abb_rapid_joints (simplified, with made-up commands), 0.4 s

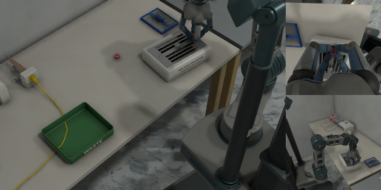R joints 61 -68 0 111 1 69 -140, 454 -111 84, 0 0 -100, -83 56 0, 18, tips 0 -19 157, 19 0 157, 0 18 157, -18 0 157. Torso joints 419. Camera -535 851 1290, 53 -39 -75, -58 -81 1
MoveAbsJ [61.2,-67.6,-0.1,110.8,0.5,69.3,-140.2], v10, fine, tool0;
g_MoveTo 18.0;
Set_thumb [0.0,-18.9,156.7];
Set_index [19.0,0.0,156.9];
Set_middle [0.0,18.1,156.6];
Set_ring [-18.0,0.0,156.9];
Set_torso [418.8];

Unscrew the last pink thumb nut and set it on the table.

MoveAbsJ [57.6,-65.9,1.6,105.2,0.7,73.2,-138.0], v80, fine, tool0;
g_MoveTo 3.1;
Set_thumb [0.0,-10.3,152.9];
Set_index [5.0,2.0,149.8];
Set_middle [-2.0,5.2,150.7];
Set_ring [-4.0,2.0,149.9];
